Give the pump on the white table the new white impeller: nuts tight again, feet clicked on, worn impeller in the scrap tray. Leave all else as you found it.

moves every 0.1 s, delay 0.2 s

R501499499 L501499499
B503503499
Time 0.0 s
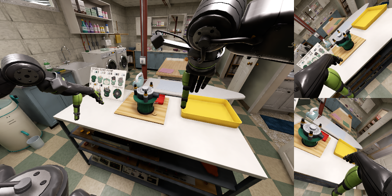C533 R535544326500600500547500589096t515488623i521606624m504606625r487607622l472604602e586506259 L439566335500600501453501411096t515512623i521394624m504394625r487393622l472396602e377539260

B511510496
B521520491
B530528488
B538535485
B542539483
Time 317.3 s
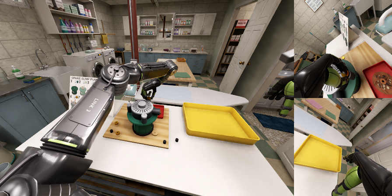C533 R618553325500600500550500587096t515488623i521606624m504606625r487607622l472604602e620528233 L504585385500600500600500494019t514470625i525436626m507436626r490460566l479461559e472533333

L498501499499546500500l501500497e461484501
L498501499499551500500t500484495m499506497r500500497l501499497
L499501499499552500500t501483494i498511496m499507497r500500497l501499497
L499502499499552500500t501481493i498512496m500508497r500500497e452499497
L499502499499553499500t501480493r500500497l500500498
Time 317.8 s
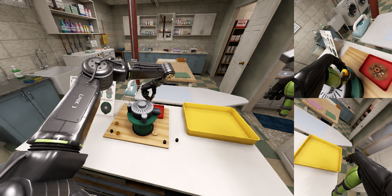C533 R618553325500600500550500587096t515488623i521606624m504606625r487607622l472604602e621528233 L505585385500600500577500437017t516469624i524437626m506437625r490460563l479461557e456527333

L499502498499552499500r500500497l500500498e453509494
L500502498499552499500m500509497l500500498
L501502498499550500500r499499498l500499498
L501503498499547500500e473517496
L501503498499544499500
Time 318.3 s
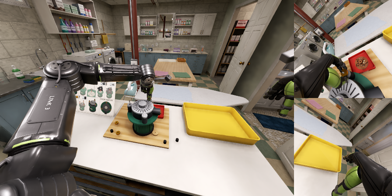C533 R618552326500600500550500587096t515488623i521606624m504606625r487607622l472604602e621528233 L505584385500600500489500401016t514468624i525437625m506437625r491460559l479460553e430530330

L501502498499541499500t504481493r500499499l500499499
L501502498499540499500
L502502498499542500500e506526509
L502502498499543500500r500499499e515533513
L502502498498545500500
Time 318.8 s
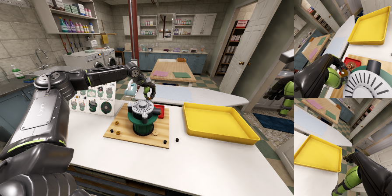C533 R618552326500600500550500587096t515488623i521606624m504606625r487607622l472604602e621528233 L505584385500600501419500441016t514468624i525438625m506437625r490459557l478458551e421539330

L502501497498548500500t503480494i498509497m500507497
L502501497499541500500t501490498i499504499m500503499
L502501497499529500500t499500500i500499500m500499500
L501501497499511500500t499502500i500497500m500497500
L501501497499494500500t499503499i500495500m500495500
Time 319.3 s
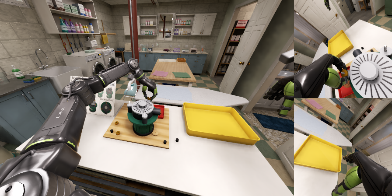C533 R618553325500600500550500587096t515488623i521606624m504606625r487607622l472604602e621528233 L505585386500600501401500513016t515470624i525439625m506438624r490458556l478458551e434549336

L500500497499477501500t500505499i500492500m500493500r500502502l500501502
L499500498499461501500t501505500m500494501r500501504l500501503
L499499498500454499500i499496500l501503504e466493488
L500499498501455499500t501501500r500501506l501501505
L500499497500456500500t504501501r500501505l500500503
